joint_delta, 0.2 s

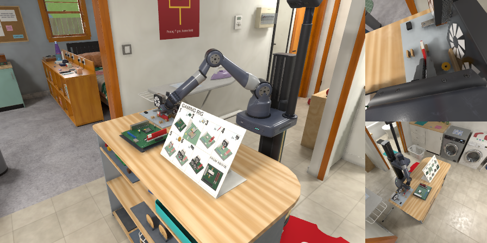R joints 34 62 69 115 -41 105, 510 -462 48, 0 -71 -70, -100 1 0, 6. Torso joints 521. Base. Camera 1287 820 666, -54 -73 -42, -80 60 -2

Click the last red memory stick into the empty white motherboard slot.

R499471516501508486494 B500500500
